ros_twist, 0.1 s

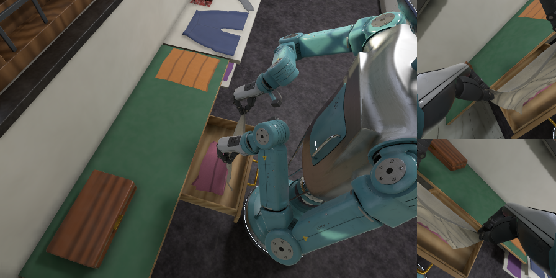R 392 -63 989, -9 0 -100, 100 0 -9, 0, tips 14 41 125, 22 48 125, 4 49 126. L 390 141 989, -10 0 -100, -100 0 10, 0, tips 15 -43 125, 17 -53 126, 4 -45 124. Base. Camera 377 526 1696, 12 -52 -85, -96 -29 4

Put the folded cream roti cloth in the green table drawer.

right_twist: {linear: {x: -0.019, y: -0.005, z: -0.059}, angular: {x: 0.00, y: 0.00, z: 0.00}}
right_gripper: {position: 0.000}
right_thumb: {thumb_x: 0.000, thumb_y: 0.000, thumb_z: 0.000}
right_index: {index_x: 0.000, index_y: 0.000, index_z: 0.000}
right_middle: {middle_x: 0.000, middle_y: 0.000, middle_z: 0.000}
left_twist: {linear: {x: -0.026, y: -0.005, z: -0.054}, angular: {x: 0.02, y: 0.04, z: 0.01}}
left_gripper: {position: 0.000}
left_thumb: {thumb_x: 0.000, thumb_y: 0.000, thumb_z: 0.000}
left_index: {index_x: 0.000, index_y: 0.000, index_z: 0.000}
left_middle: {middle_x: 0.000, middle_y: 0.000, middle_z: 0.000}
cmd_vel: {linear: {x: 0.000, y: 0.000}, angular: {z: 0.00}}
